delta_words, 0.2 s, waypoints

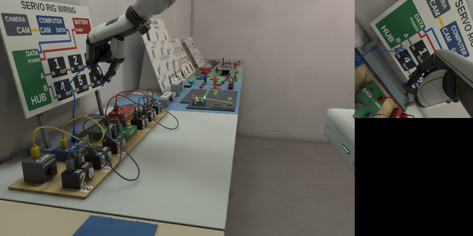R -220 137 957, -13 92 37, -99 -15 1, 0, tips 33 59 175, 31 87 178, 8 53 98, -14 52 85, -30 52 79. Base. Camera 344, 0 28 96, 100 -1 0

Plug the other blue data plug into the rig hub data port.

R left 9 up 2 away 4 tipnear 4 cw 4 open 1t500513495i499486495r500499501l501500500
